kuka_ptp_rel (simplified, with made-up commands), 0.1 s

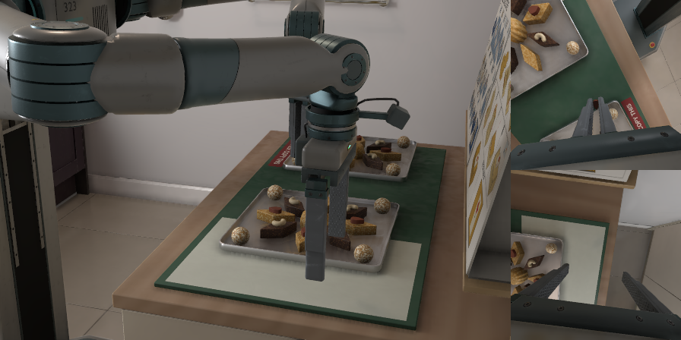R joints 90 44 -93 93 -91 87 -130, 651 -275 94, 0 0 -100, -1 -100 0, 128. L joints 97 45 -108 125 87 -77 -32, 490 211 66, -1 1 -100, -93 36 1, 13. Torso joints 662. Base. Camera 815 -1119 518, -29 90 -34, 95 31 0

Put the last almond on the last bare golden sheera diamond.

R: PTP_REL {A1 0.19, A2 0.01, A3 0.08, A4 0.01, A5 0.15, A6 0.19, A7 -0.01}
L: PTP_REL {A1 -0.07, A2 -3.72, A3 0.42, A4 -3.07, A5 0.99, A6 0.10, A7 3.22}
L: GRIP(11.1)
SET_torso({t1 -2.4})
